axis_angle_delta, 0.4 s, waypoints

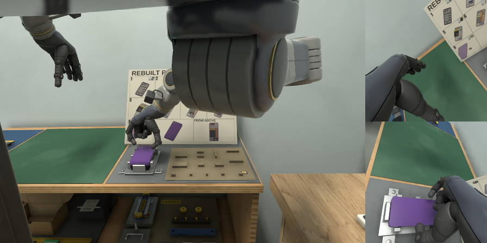R 497 -6 57, -10 5 -99, 42 91 0, 38, tips 15 11 114, 15 83 114, 7 44 74, -10 40 66, -22 39 60. L 490 190 271, 0 0 -100, -100 0 0, 96, tips 15 12 123, 21 -106 124, 4 -106 125, -13 -107 122, -28 -104 102. Base. Camera -192 -174 362, 95 6 -31, 5 -100 -3

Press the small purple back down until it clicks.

right position: -0.1 -0.2 1.1; rotation: -0.11 -0.14 -0.98 17.9; thumb: 0.0 0.0 0.0; index: 0.0 0.0 0.0; middle: 0.0 0.0 -0.1; ring: 0.0 0.0 -0.1; little: 0.0 0.0 0.0
left position: 0.0 0.0 0.0; rotation: 0.73 -0.56 -0.40 0.1
base: 0.0 0.0 0.0
